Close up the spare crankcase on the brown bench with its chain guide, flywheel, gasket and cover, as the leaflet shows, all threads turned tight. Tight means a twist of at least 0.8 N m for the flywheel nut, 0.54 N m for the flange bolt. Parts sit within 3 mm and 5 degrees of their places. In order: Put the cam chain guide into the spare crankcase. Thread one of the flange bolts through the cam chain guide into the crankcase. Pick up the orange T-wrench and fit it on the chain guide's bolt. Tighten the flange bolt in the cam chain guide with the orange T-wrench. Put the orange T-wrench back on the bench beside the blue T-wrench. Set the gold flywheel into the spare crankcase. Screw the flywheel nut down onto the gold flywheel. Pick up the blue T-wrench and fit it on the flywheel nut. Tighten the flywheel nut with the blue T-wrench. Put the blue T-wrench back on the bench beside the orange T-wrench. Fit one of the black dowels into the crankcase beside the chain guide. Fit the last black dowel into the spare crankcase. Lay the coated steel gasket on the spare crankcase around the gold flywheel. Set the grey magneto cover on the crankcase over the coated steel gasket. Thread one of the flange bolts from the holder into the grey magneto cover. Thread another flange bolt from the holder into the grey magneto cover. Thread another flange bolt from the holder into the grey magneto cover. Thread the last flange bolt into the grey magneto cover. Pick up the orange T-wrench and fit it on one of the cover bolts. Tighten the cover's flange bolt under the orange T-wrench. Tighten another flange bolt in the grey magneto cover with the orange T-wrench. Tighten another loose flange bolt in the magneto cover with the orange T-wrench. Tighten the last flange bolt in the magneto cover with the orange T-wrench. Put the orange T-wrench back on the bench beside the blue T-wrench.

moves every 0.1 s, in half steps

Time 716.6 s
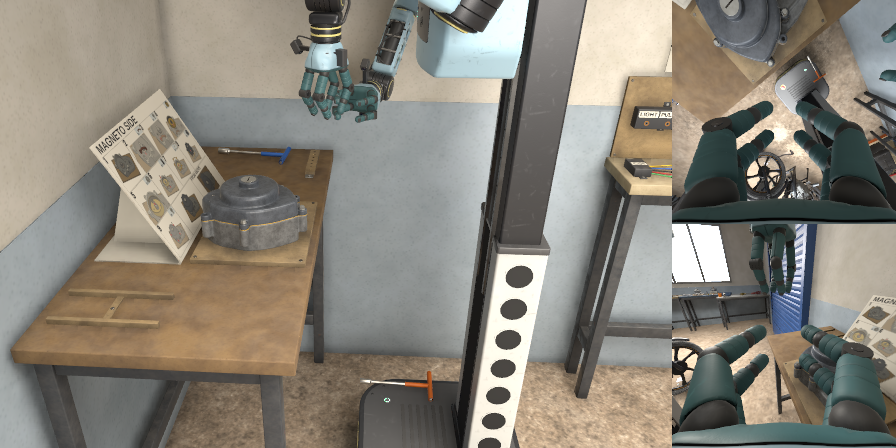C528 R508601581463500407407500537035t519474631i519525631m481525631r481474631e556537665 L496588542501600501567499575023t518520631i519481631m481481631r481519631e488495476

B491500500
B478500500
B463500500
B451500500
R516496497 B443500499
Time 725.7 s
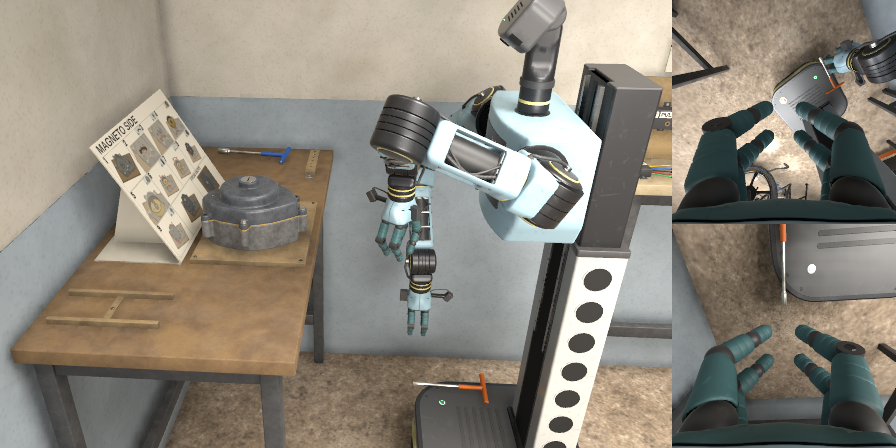C528 R559763586500600500489500401023t519480631i519519631m481519631r481480631e562650635 L536671540501600501567499574023t518520631i519481631m481481631r481519631e528577474

R502552500e500552500 L502552498e500554498
R502552500e500552500 L502552498e500554500
R502552500e500552500 L502552498e500554500
R502548500e498550502 L502548500e500552498
R500542500e499546504 L502542500e502550498
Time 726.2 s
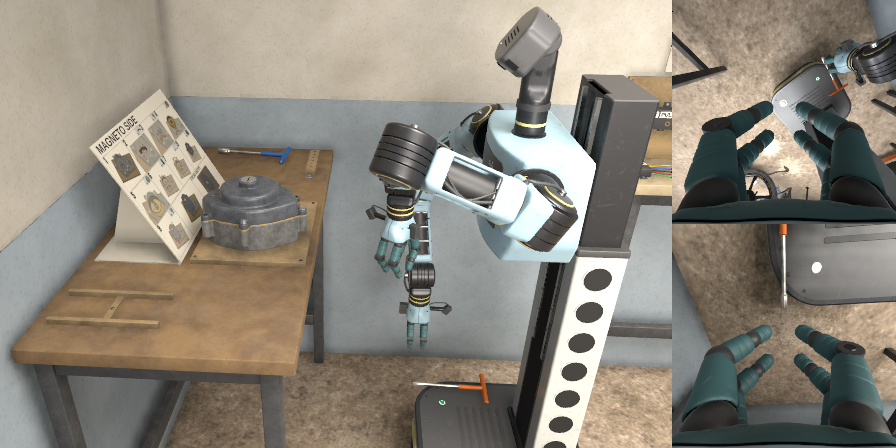C528 R559774586500600500489500401023t519480631i519519631m481519631r481480631e563661635 L536682539501600501567499574023t518520631i519481631m481481631r481519631e528588474

R500534500e499540506 L502534500e503544495
R500526498e499532504 L502526498e501532496
R502518498e498520502 L502518498e502522498
hold
hold
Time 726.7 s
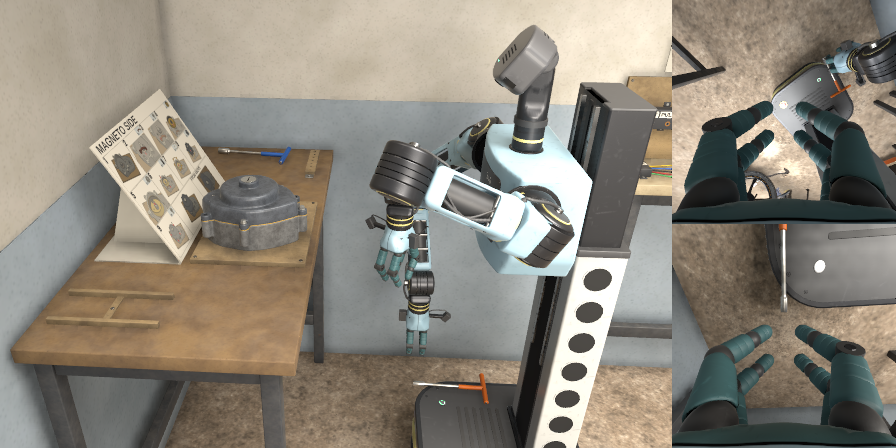C528 R559780586500600500489500401023t519480631i519519631m481519631r481480631e562667636 L536688539501600501567499574023t518520631i519481631m481481631r481519631e528595473

L502502500
hold
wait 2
R500504500 L502504498
R500516500e500516500 L502516498e500518500
R500534500e500534500 L502534498e500536500
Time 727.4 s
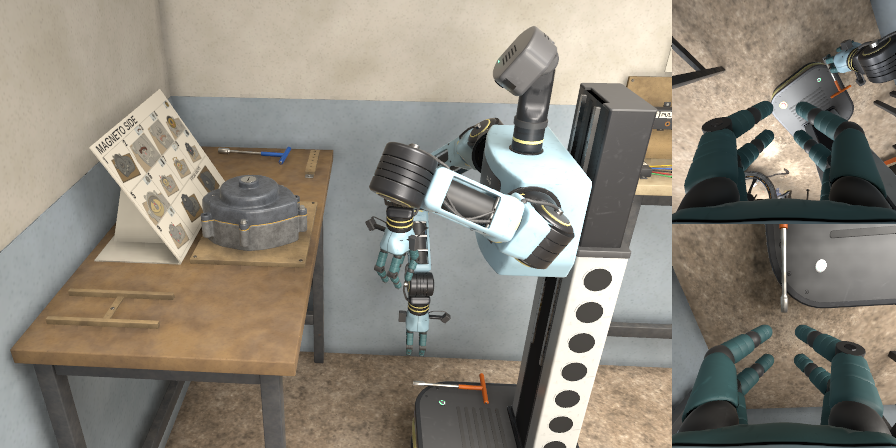C528 R559781586500600500489500401023t519480631i519519631m481519631r481480631e562668636 L536689539501600501567499574023t518520631i519481631m481481631r481519631e528595473

R502550498e500550498 L502552500e498552500
R502562498e501558494 L502562500e497558503
R502560498e501556496 L502560500e497556503
R502556500e502554498 L502556498e498554502
R500550500e500550502 L502550498e500552500
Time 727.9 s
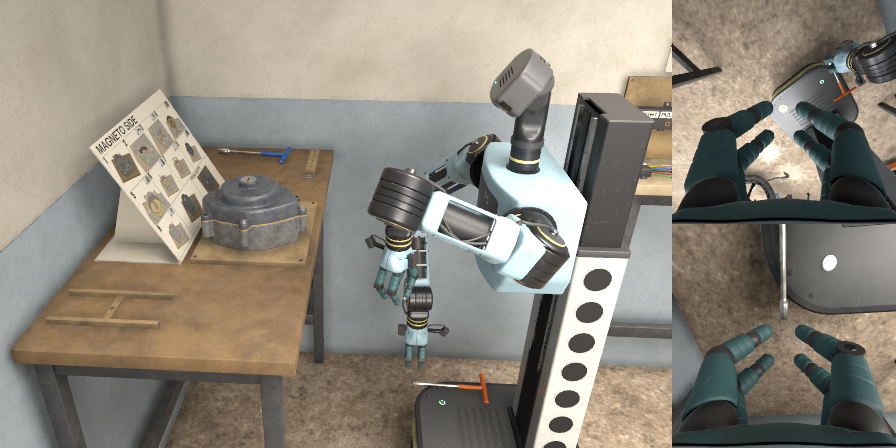C528 R559794586500600500489500401023t519480631i519519631m481519631r481480631e563679635 L536702539501600501567499574023t518520631i519481631m481481631r481519631e528607474

R500538500e497544507 L502538498e503546495
hold
hold
hold
hold
hold
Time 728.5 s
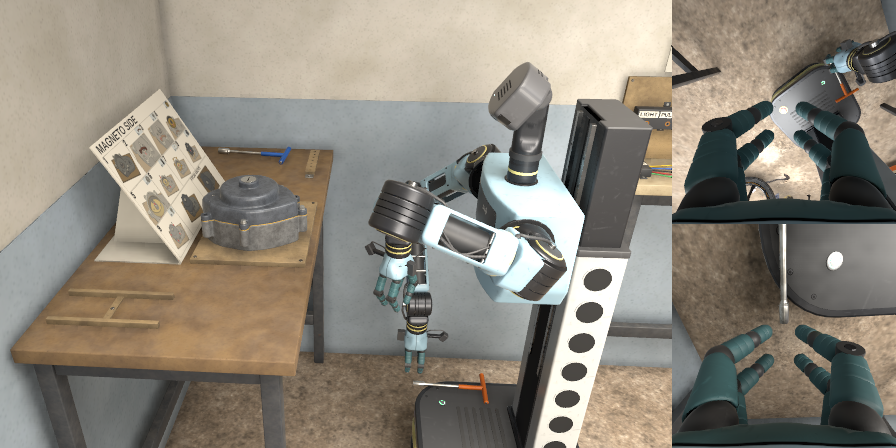C528 R559797586500600500489500401023t519480631i519519631m481519631r481480631e562684636 L536705539501600501567499574023t518520631i519481631m481481631r481519631e528612473

R501512504486498501500
R502524510470498504500
R503534514460498505500
R503536516456498505500
R501536516456498505500
